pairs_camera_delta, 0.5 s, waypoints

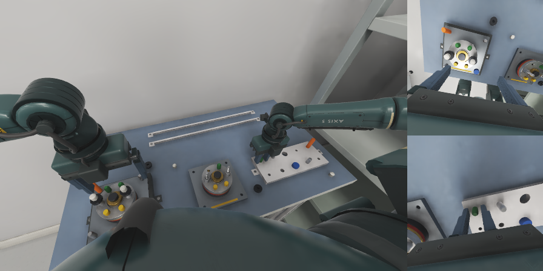R 216 87 599, 0 67 74, 95 -23 20, 26. L -198 102 369, 0 67 74, 95 -23 20, 107. Base. Camera 532, 0 -67 -74

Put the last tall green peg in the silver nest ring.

R: position x=+0 y=+0 z=+0 grip=-26 | base forward=+0 left=+0 turn_left=+0.0
